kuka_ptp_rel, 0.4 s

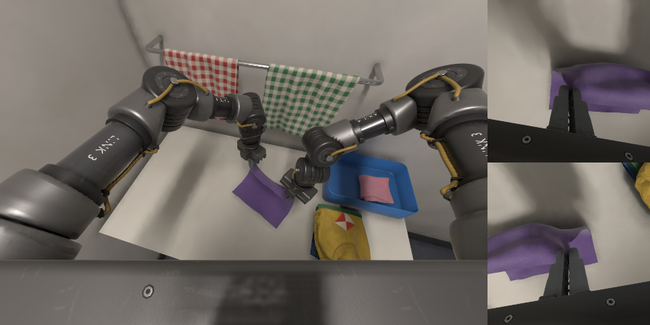R joints 88 24 -126 121 -54 -23 47, 397 -172 127, 7 8 -99, -72 -69 -11, 4. L joints 87 -12 -125 61 -55 18 -58, 538 -35 126, -7 -7 -99, -72 -69 10, 4. Torso joints 854. Base. Head 0 56. Camera 121 0 758, 56 0 -83, 0 -100 0

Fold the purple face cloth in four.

R: PTP_REL {A1 -1.29, A2 -0.96, A3 -0.52, A4 0.00, A5 0.19, A6 -1.29, A7 -3.18}
R: GRIP(0.0)
L: PTP_REL {A1 -0.79, A2 3.66, A3 2.32, A4 7.24, A5 -0.29, A6 -5.73, A7 5.95}
L: GRIP(0.0)
